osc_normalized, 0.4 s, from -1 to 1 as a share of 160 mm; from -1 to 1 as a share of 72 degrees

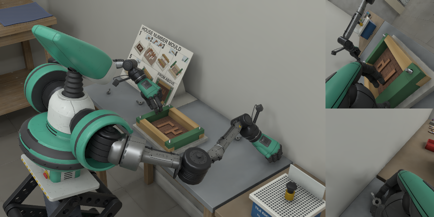R 728 -375 15, 43 9 -90, 25 -97 3, 8, tips 17 30 125, 15 61 126, 6 43 74, -10 40 66, -21 39 59. L 483 104 76, 27 -16 -95, 3 99 -16, 36, tips 15 -21 124, 24 -72 125, 6 -72 125, -10 -41 57, -22 -41 51. Base. Camera -401 -1174 1089, 49 68 -55, 81 -59 0

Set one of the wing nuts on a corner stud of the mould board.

[0.000, 0.000, 0.000, 0.000, 0.000, 0.000, 1.00, 0.012, 0.050, -0.014, 0.013, -0.051, -0.016, -0.001, -0.001, -0.022, 0.001, -0.002, -0.018, 0.003, 0.000, -0.019, 0.004, -0.001, 0.211, 0.000, 0.000, 0.000, 0.12, 0.000, -0.006, 0.000, 0.000, 0.000, 0.000, 0.000, 0.000, 0.000, 0.001, -0.010, 0.039, 0.006, 0.009, 0.042, 0.000, 0.000, 0.000]
